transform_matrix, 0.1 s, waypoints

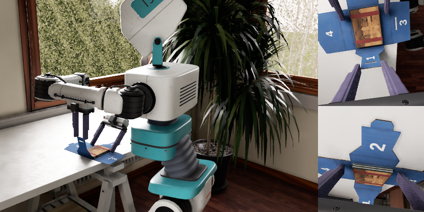R 414 -97 19, 11 71 -69, -99 15 0, 126. L 434 41 119, 0 4 -100, -99 14 0, 50. Base. Camera -539 1219 695, 42 -86 -28, -89 -45 2
right matrix: -0.105 -0.988 0.110 0.414 -0.687 0.152 0.711 -0.097 -0.719 -0.001 -0.695 0.019; gripper: 0.126
left matrix: -0.143 -0.990 0.005 0.434 -0.989 0.143 0.041 0.041 -0.041 0.001 -0.999 0.119; gripper: 0.050
base: 0.000 0.000 0.000

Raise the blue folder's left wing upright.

right matrix: -0.095 -0.990 0.104 0.413 -0.702 0.141 0.698 -0.099 -0.706 -0.006 -0.708 0.012
left matrix: -0.146 -0.989 0.036 0.432 -0.960 0.150 0.237 0.031 -0.239 0.000 -0.971 0.115; gripper: 0.042
